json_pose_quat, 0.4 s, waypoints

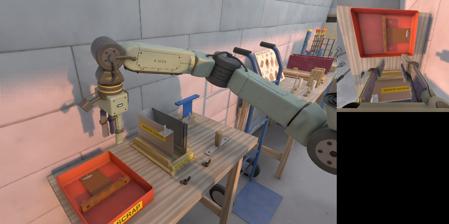R 721 316 203, 12 1 -99, 99 1 12, 42. Base. Camera 252 545 527, 64 -63 -45, -70 -71 0
{"arm": {"position": [0.721, 0.316, 0.203], "rotation": [0.040, 0.701, 0.710, 0.045], "gripper": 0.042}, "base": [0.000, 0.000, 0.000]}

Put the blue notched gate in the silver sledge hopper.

{"arm": {"position": [0.751, 0.176, 0.245], "rotation": [0.000, 0.709, 0.706, 0.001]}}
